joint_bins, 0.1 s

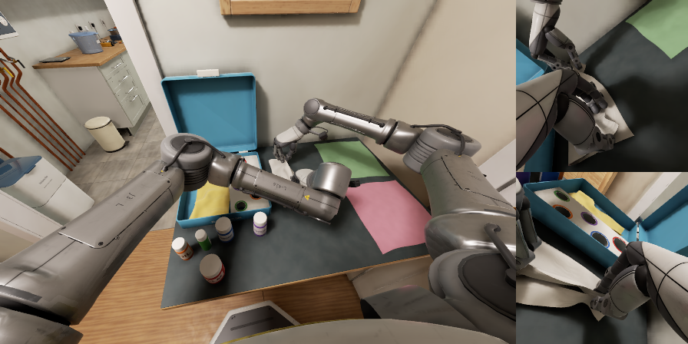R joints 59 59 -55 92 111 -65 -53, 654 -231 47, 0 5 -100, 3 100 5, 1, tips 16 32 135, 21 49 133, 6 50 135, -12 51 132. L joints 87 -3 -91 95 46 -94 121, 482 -266 23, 1 0 -100, -100 -2 -1, 45, tips 14 -20 134, 25 -81 135, 7 -81 135, -12 -82 131. Torso joints 693. Base. Head -12 46. Camera 135 -19 542, 68 -14 -72, -20 -98 0

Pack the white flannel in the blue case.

129 129 128 129 129 127 129 0 128 128 128 128 128 128 128 128 128 128 128 128 131 128 127 129 131 129 130 111 128 128 128 128 128 128 128 128 128 128 128 128 125 128 128 128 128 128
